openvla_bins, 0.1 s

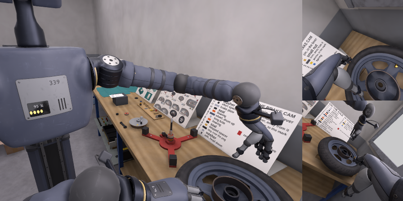R 56 257 369, 28 86 43, 88 -41 25, 96, tips 15 -10 123, 21 103 125, 4 105 125, -12 105 122, -28 103 103. L 330 186 540, -24 92 29, -96 -18 -23, 96, tips 15 11 124, 21 -104 125, 4 -104 125, -12 -105 122, -28 -103 103. Base. Camera 523, 2 -94 -34

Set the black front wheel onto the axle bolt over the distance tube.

142 131 140 128 121 124 255 128 128 128 128 128 128 128 128 128 128 128 128 128 128 128 139 135 136 126 107 127 255 128 128 128 128 128 128 128 128 128 128 128 128 128 128 128 128 128 128
